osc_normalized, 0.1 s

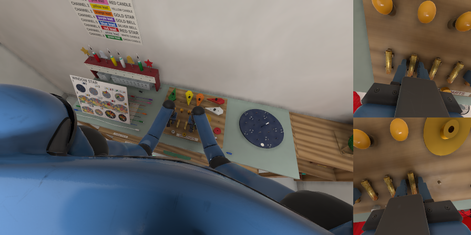R 469 -10 23, 0 0 -100, 1 -100 0, 32. L 467 170 23, 1 0 -100, 1 -100 0, 31. Base. Camera 91 17 881, 44 12 -89, 27 -96 0

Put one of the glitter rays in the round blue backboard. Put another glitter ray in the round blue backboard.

[0.000, 0.000, 0.000, 0.000, 0.000, 0.000, 1.00, 0.001, 0.001, -0.004, 0.000, 0.000, 0.000, 0.99, 0.000, 0.000, 0.000]
